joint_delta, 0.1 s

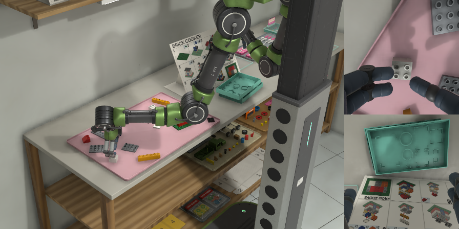R joints 16 6 115 -38 -102 -126, 463 -399 998, 0 0 -100, -9 100 0, 126, tips 0 -75 146, 12 74 147, -12 74 147. L joints 46 12 78 40 -99 79, 442 485 826, 1 -1 -100, 52 -85 2, 19, tips 0 19 130, 12 -18 130, -12 -18 130. Torso joints 701. Base. Camera -833 1528 2034, 57 -63 -53, -74 -68 1

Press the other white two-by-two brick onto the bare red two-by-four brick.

Ri500500500m500500500 L501504493500503506501t500500499i500501500m500500500 B500500500
